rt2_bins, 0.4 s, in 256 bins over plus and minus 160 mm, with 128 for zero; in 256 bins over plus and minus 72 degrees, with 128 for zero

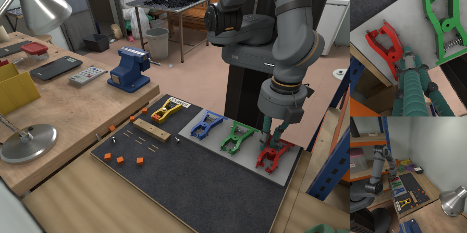R 418 205 43, 0 0 -100, 21 -98 0, 16. Base. Camera 902 260 529, -59 -48 -65, -59 81 -7

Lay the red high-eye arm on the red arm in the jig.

0 128 128 122 128 128 128 238 128 128 128
